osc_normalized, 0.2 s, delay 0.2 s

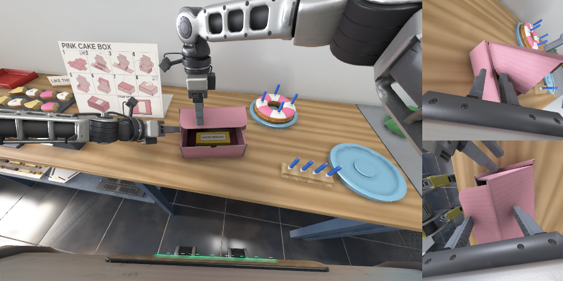R 453 47 183, -17 -1 -98, 98 7 -17, 79. L 458 145 96, 53 -63 -56, -37 -77 52, 26. Base. Head 2 52. Camera 115 3 478, 62 2 -79, 3 -100 0

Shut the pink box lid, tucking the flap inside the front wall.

[0.000, 0.000, -0.121, 0.018, -0.151, 0.000, -0.44, -0.001, -0.006, -0.041, -0.002, 0.005, -0.018, 0.53, 0.000, 0.000, 0.000, 0.000, 0.000]
